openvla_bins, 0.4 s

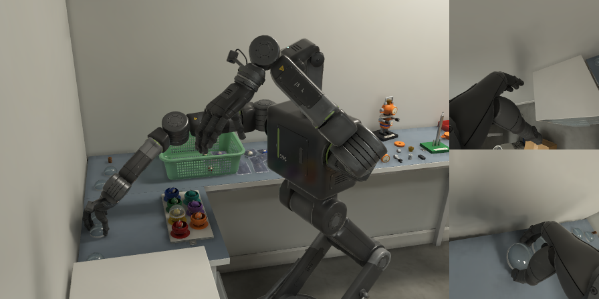R -443 278 1616, -1 90 43, -84 -24 49, 54, tips 15 11 124, 24 80 125, 6 80 125, -10 40 66, -21 40 59. L -8 -21 1081, 0 91 42, 84 -23 49, 96, tips 15 12 123, 21 -106 124, 4 -106 125, -13 -107 122, -28 -104 102. Base. Camera 952, 0 -91 -42

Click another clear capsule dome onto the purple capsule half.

128 125 126 128 128 128 92 130 154 122 126 118 126 128 118 125 128 128 126 128 128 126 128 128 128 128 128 128 255 128 128 128 128 128 128 128 128 128 128 128 128 128 128 128 128 128 128
